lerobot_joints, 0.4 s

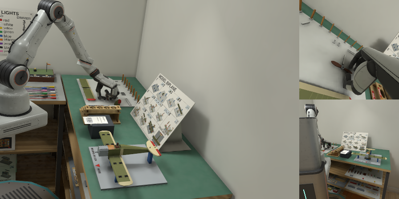R joints -10 32 111 -87 39 105, 679 -5 5, 4 -9 -99, 77 -63 9, 9, tips 24 45 154, 25 89 157, 9 62 105, -14 57 94, -30 56 85. Torso joints 485. Base. Camera -599 -1291 793, 74 56 -38, 64 -75 16
{"j1.pos": -10.0, "j2.pos": 31.5, "j3.pos": 111.1, "j4.pos": -87.3, "j5.pos": 38.5, "j6.pos": 105.0, "grip.pos": 6, "thumb_x.pos": 24.4, "thumb_y.pos": 45.3, "thumb_z.pos": 154.0, "index_x.pos": 25.2, "index_y.pos": 88.9, "index_z.pos": 156.6, "middle_x.pos": 8.7, "middle_y.pos": 61.6, "middle_z.pos": 105.4, "ring_x.pos": -13.8, "ring_y.pos": 57.3, "ring_z.pos": 93.7, "little_x.pos": -30.3, "little_y.pos": 55.7, "little_z.pos": 84.6, "t1.pos": 484.8, "forward.pos": 0.0, "left.pos": 0.0, "turn_left.pos": 0.0}

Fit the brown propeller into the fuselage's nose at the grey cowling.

{"j1.pos": -9.9, "j2.pos": 31.7, "j3.pos": 111.0, "j4.pos": -87.4, "j5.pos": 38.5, "j6.pos": 105.1, "grip.pos": 2, "thumb_x.pos": 24.3, "thumb_y.pos": 49.2, "thumb_z.pos": 154.8, "index_x.pos": 25.2, "index_y.pos": 83.6, "index_z.pos": 156.6, "middle_x.pos": 8.4, "middle_y.pos": 61.7, "middle_z.pos": 105.9, "ring_x.pos": -13.8, "ring_y.pos": 57.4, "ring_z.pos": 94.1, "little_x.pos": -30.0, "little_y.pos": 55.7, "little_z.pos": 84.9, "t1.pos": 484.6, "forward.pos": 0.0, "left.pos": 0.0, "turn_left.pos": 0.0}
